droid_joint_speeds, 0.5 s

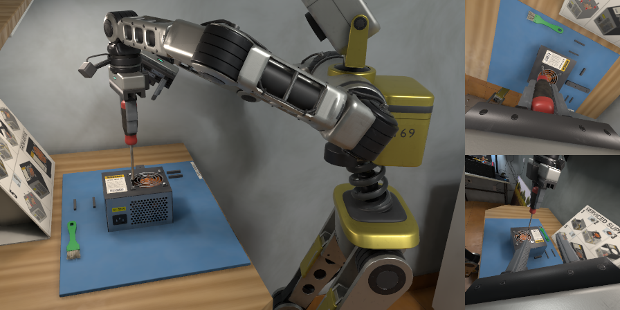R joints 60 43 -34 83 118 -74 98, 533 -144 271, 16 93 -33, 88 2 48, 52. L joints 120 12 -113 64 -57 90 76, 522 71 251, 0 0 -100, 49 -87 0, 29. Torso joints 418. Base. Camera 268 1058 612, 3 -92 -40, -100 -4 2

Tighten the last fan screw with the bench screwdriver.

[0.01, 0.00, 0.00, -0.01, 0.00, 0.00, 0.00, 0.53, 0.09, -0.04, -0.23, 0.02, 0.19, -0.14, 1.33, 0.83, -0.003, 0.000, 0.000, 0.000]
